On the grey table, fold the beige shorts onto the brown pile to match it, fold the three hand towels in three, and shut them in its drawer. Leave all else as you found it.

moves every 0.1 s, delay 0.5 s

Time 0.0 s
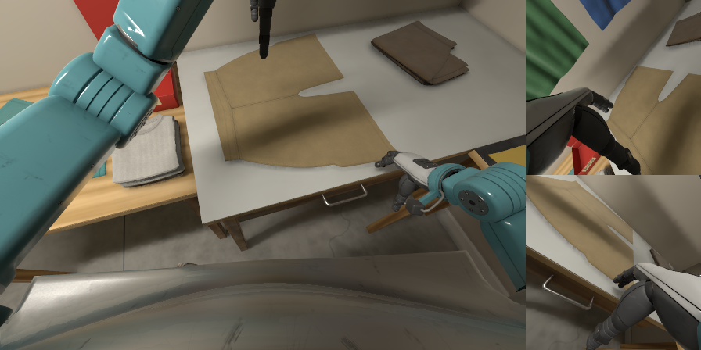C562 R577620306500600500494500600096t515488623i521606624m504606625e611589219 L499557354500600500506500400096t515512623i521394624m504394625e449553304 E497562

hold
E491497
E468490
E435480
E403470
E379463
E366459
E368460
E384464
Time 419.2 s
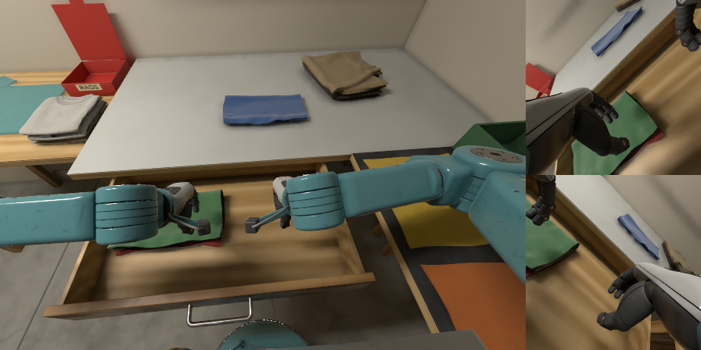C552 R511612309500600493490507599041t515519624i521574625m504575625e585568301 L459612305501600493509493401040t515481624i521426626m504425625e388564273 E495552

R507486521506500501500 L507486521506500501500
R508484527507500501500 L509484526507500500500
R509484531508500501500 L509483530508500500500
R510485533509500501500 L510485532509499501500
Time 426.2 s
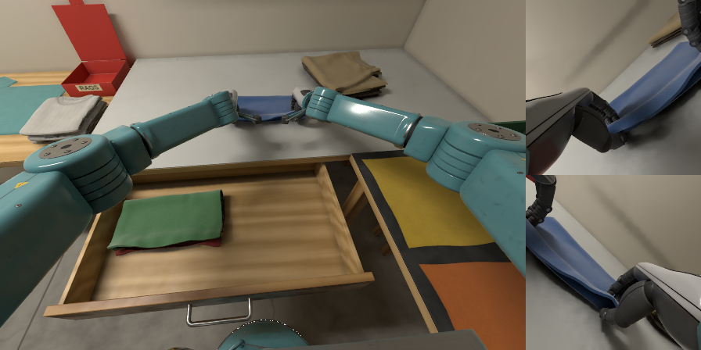C552 R526608400496591542491458590016t515528624i521559625m504560625e580562305 L475608397496591542509542410018t515471624i521441626m504436625e436561297 E495552

R501498500506500501500t499502499i499493498m501494499 L500497499506500500500i500505500
R500497499504500500500m500494499 L500496500504500500500t500492500i500506499m500505500
R499495500t500510498i499494498m500497498 L499495500t500497499m500506499
R500494500502500500500t501524493i498487494m500494496 L500494500501500500500i500504499m500507499
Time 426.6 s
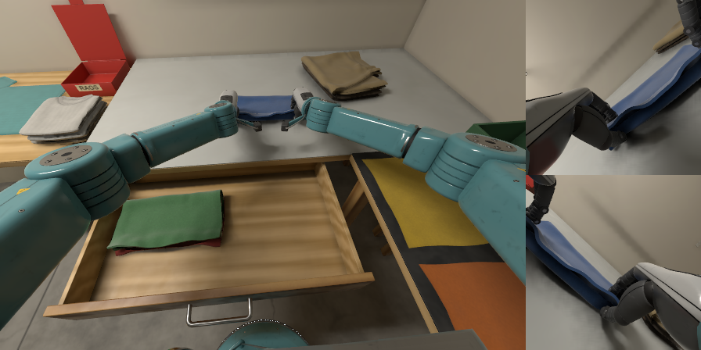C552 R526608401495586550491450586011t516530625i522555626m504556626e581565303 L475608398495586550509550414012t515469625i521446626m504440625e435564296 E495552

Rt503535486i498479490m501490494 L500496500501500500500m500507499
Rt504537483i498476487m501488493 Lm500507499
L500500500t501480494i499510496m500504497
Rt505536483i498476487m502488493 Lt502467488i497518492m501508495
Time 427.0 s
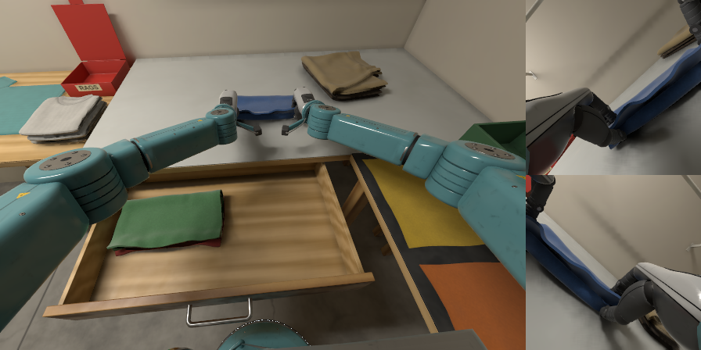C552 R526606401494583556492444582006t515529625i521550626m504551626e582567302 L475606398495582556508557418007t515468626i521448626m504445626e434565295 E495552

Rt504536483m503488494 Lt504457480i496524487m501511492
Ri497475487 Lt504458481
R500498498m501487493 L500498498
R500495496t503536483 L500495496
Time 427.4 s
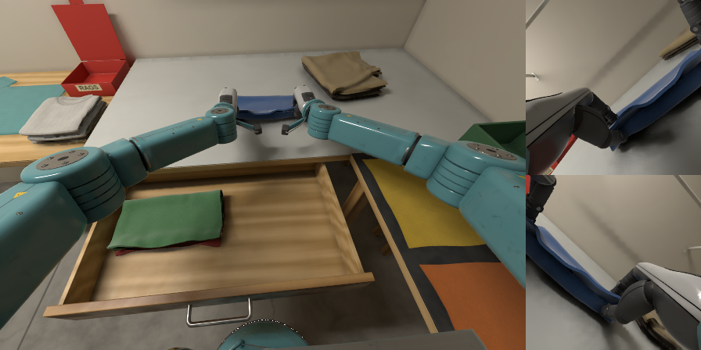C552 R526605401494582557492442581002t515533624i521550625m502551625e582567302 L475605398495582557508557418005t516470626i522450625m504450626e433564295 E495552

R501492494499500500500t503537483 L500492495m500513493
R501491493 L501491493i496525487
R501491493m501487493e508492501 L501491492499500500500t504460481
R501490492499500500500 L500491491e490493501
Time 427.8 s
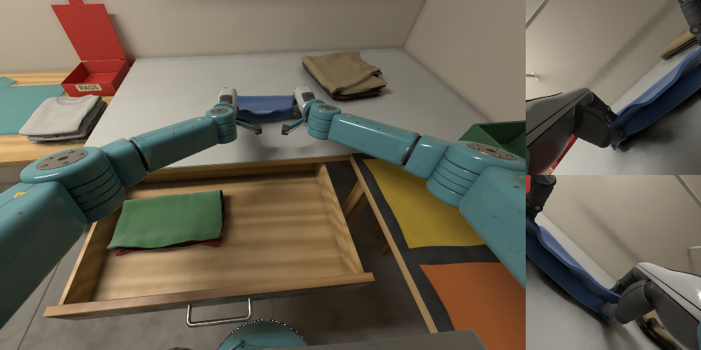C552 R526605401494582557492442581002t516533624i522550626m504551626e582567302 L475605398495582557508557418003t516467625i522451625m505449626e433564295 E495552

R501490493 L500491492499500500500
R500491493 L501491493
R501493495 L501493495
R501495497 L501496497
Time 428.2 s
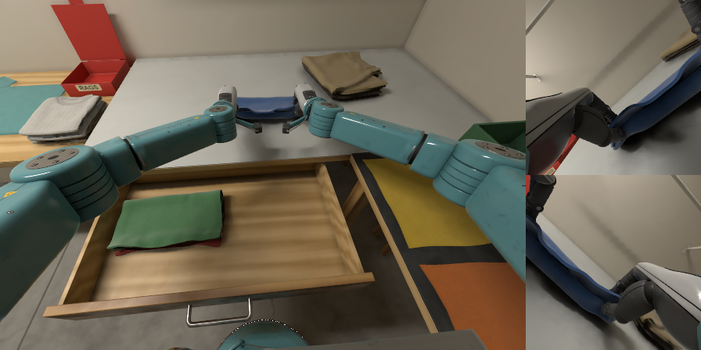C552 R527601398494582557492443582002t516533625i522550626m504551626e585565302 L475601395495582557508557418002t516467626i521451625m502450625e429563295 E495552

L500498498
hold
hold
hold
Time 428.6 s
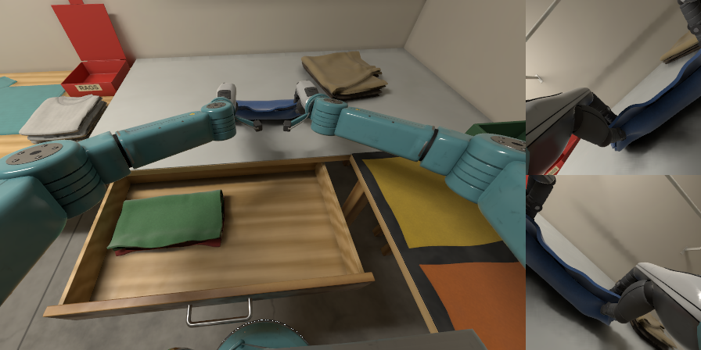C552 R527598395494583556492444582002t517534625i522550626m507551626e588563302 L475598392495583556508556418002t516467626i521451625m502450625e426561295 E495552

hold
R500498496 L500498496
R500495491 L501495492
R501492487 L501492488
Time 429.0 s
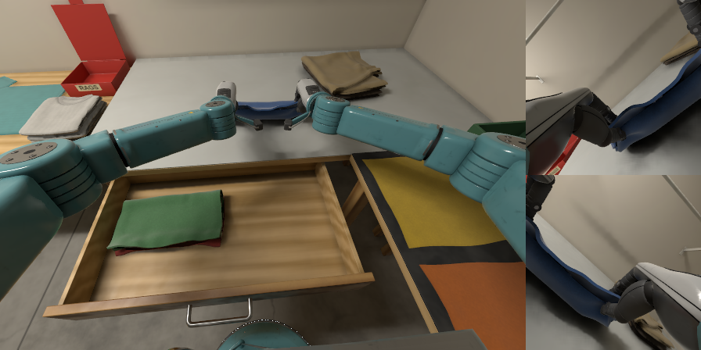C552 R527597395494583556492444582002t517534625i522550626m507551626e589563301 L475597391495583556508556418002t516467626i521451625m502450625e425561295 E495552

R502491484 L502491484
R502489481 L502490480
R502488478 L502489478e487495499
R502489476 L502489476
R502490475 L502490476
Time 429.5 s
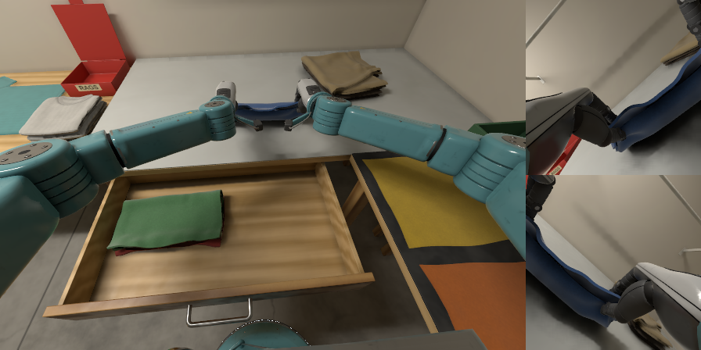C552 R527594391494583556492444582002t517534625i522550626m507551626e591562301 L476594387495583556508556418002t516467626i521451625m502450625e423561295 E495552

R503491475e513493494 L502490475
R503491474 L503491474
R503491474 L503491474
R503492474 L503492474e494497498
